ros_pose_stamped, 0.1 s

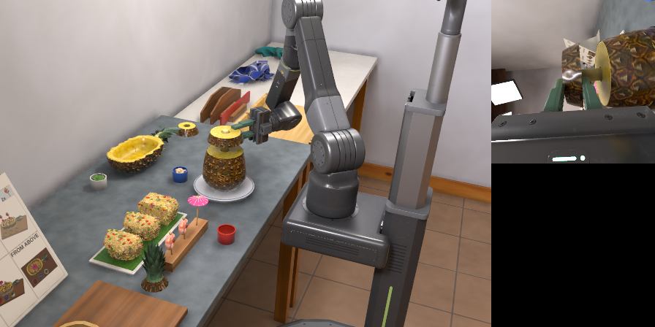R 400 -94 1044, 50 86 0, 0 0 -100, 26. Base. Camera -180 1444 1807, 29 -83 -47, -93 -35 4
pose: {position: {x: 0.3999, y: -0.0938, z: 1.0440}, orientation: {x: -0.682, y: 0.184, z: -0.184, w: 0.683}}
gripper: {position: 0.0257}
base: {forward: 0.0000, left: 0.0000, turn_left: 0.000}

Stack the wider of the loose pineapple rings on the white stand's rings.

pose: {position: {x: 0.4005, y: -0.0940, z: 1.0295}, orientation: {x: -0.682, y: 0.184, z: -0.185, w: 0.684}}
gripper: {position: 0.0015}
base: {forward: -0.0001, left: -0.0002, turn_left: 0.000}
